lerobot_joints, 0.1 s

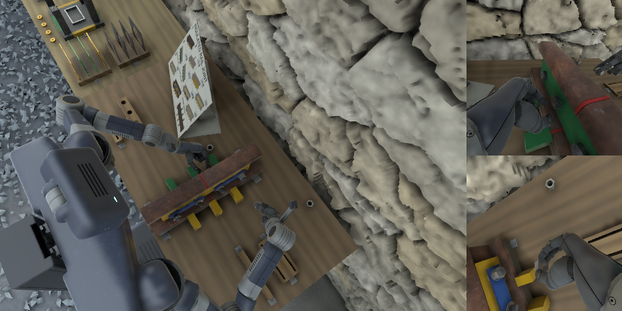R joints 54 49 -67 93 67 -84 86, 499 -141 104, -12 85 -52, 56 -37 -74, 20, tips 15 30 124, 23 64 125, 6 65 125, -10 43 56, -22 42 51. L joints 86 67 -119 121 53 -24 61, 399 115 91, 0 -71 -71, -100 0 0, 9, tips 15 -30 124, 15 -64 125, 6 -43 74, -10 -40 66, -21 -39 60. Torso joints 559. Base. Camera 178 -297 1286, 27 30 -91, 83 -55 7
{"right_j1.pos": 54.4, "right_j2.pos": 49.4, "right_j3.pos": -67.4, "right_j4.pos": 93.4, "right_j5.pos": 66.8, "right_j6.pos": -84.5, "right_j7.pos": 86.3, "right_grip.pos": 21, "right_thumb_x.pos": 15.3, "right_thumb_y.pos": 29.6, "right_thumb_z.pos": 124.0, "right_index_x.pos": 23.5, "right_index_y.pos": 64.0, "right_index_z.pos": 124.9, "right_middle_x.pos": 5.9, "right_middle_y.pos": 65.3, "right_middle_z.pos": 125.2, "right_ring_x.pos": -10.4, "right_ring_y.pos": 42.9, "right_ring_z.pos": 55.8, "right_little_x.pos": -21.9, "right_little_y.pos": 41.9, "right_little_z.pos": 50.5, "left_j1.pos": 86.4, "left_j2.pos": 66.7, "left_j3.pos": -119.1, "left_j4.pos": 120.9, "left_j5.pos": 52.6, "left_j6.pos": -23.8, "left_j7.pos": 61.1, "left_grip.pos": 9, "left_thumb_x.pos": 15.2, "left_thumb_y.pos": -29.6, "left_thumb_z.pos": 124.3, "left_index_x.pos": 15.2, "left_index_y.pos": -63.7, "left_index_z.pos": 124.9, "left_middle_x.pos": 6.4, "left_middle_y.pos": -43.5, "left_middle_z.pos": 74.5, "left_ring_x.pos": -9.9, "left_ring_y.pos": -40.3, "left_ring_z.pos": 66.4, "left_little_x.pos": -21.3, "left_little_y.pos": -39.2, "left_little_z.pos": 59.9, "t1.pos": 559.3, "forward.pos": 0.0, "left.pos": 0.0, "turn_left.pos": 0.0}

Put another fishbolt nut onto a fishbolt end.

{"right_j1.pos": 57.1, "right_j2.pos": 41.8, "right_j3.pos": -68.2, "right_j4.pos": 100.2, "right_j5.pos": 68.0, "right_j6.pos": -85.1, "right_j7.pos": 96.7, "right_grip.pos": 5, "right_thumb_x.pos": 15.3, "right_thumb_y.pos": 48.6, "right_thumb_z.pos": 118.0, "right_index_x.pos": 22.1, "right_index_y.pos": 56.2, "right_index_z.pos": 122.8, "right_middle_x.pos": 5.8, "right_middle_y.pos": 54.4, "right_middle_z.pos": 121.2, "right_ring_x.pos": -10.7, "right_ring_y.pos": 43.2, "right_ring_z.pos": 55.7, "right_little_x.pos": -21.4, "right_little_y.pos": 41.9, "right_little_z.pos": 50.4, "left_j1.pos": 86.4, "left_j2.pos": 66.5, "left_j3.pos": -119.3, "left_j4.pos": 120.8, "left_j5.pos": 52.5, "left_j6.pos": -23.7, "left_j7.pos": 61.0, "left_grip.pos": 10, "left_thumb_x.pos": 15.3, "left_thumb_y.pos": -29.8, "left_thumb_z.pos": 124.8, "left_index_x.pos": 15.0, "left_index_y.pos": -63.9, "left_index_z.pos": 124.8, "left_middle_x.pos": 6.3, "left_middle_y.pos": -43.2, "left_middle_z.pos": 74.7, "left_ring_x.pos": -10.0, "left_ring_y.pos": -40.2, "left_ring_z.pos": 66.5, "left_little_x.pos": -20.9, "left_little_y.pos": -38.4, "left_little_z.pos": 59.4, "t1.pos": 560.5, "forward.pos": -0.1, "left.pos": 0.0, "turn_left.pos": 0.0}
